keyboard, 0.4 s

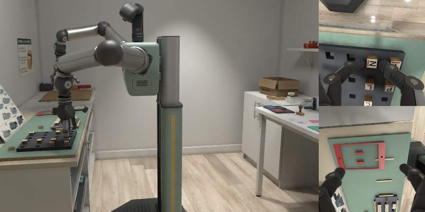R -630 251 2110, 0 100 1, 99 -1 17, 100, tips 0 -59 145, 23 101 130, 0 58 147, -23 102 129. L -403 397 1384, 1 100 5, 16 5 -99, 25, tips 0 22 145, 23 -102 129, 0 -21 147, -23 -102 129. Base. Camera 454, 0 19 98, 100 0 0

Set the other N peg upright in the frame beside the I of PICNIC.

L> f4 w1 x1
